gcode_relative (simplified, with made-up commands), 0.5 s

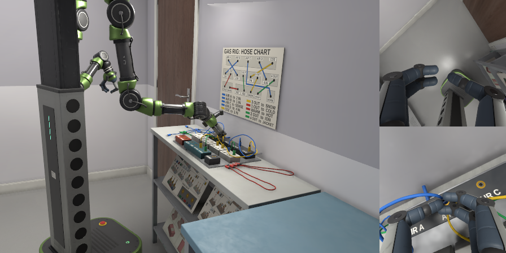R 561 -468 904, 58 -37 -73, -66 -74 -15, 0, tips 0 -7 127, 12 8 131, -12 -3 127. L 359 341 1059, 11 31 -94, 48 -85 -23, 16, tips 0 17 130, 12 -16 131, -12 -16 131. Base. Camera -721 -1387 1334, 72 65 -24, 68 -73 3

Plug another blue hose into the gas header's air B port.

T1 G91 G1 X0.1 Y1.1 Z4.7
T1 M100 (thumb) 0.0 -20.0 11.6
T1 M100 (index) 0.0 19.2 8.1
T1 M100 (middle) 0.0 19.6 7.3
T2 G91 G1 X0.0 Y-0.4 Z0.1 A0.0 B0.0 C0.0 S15.4
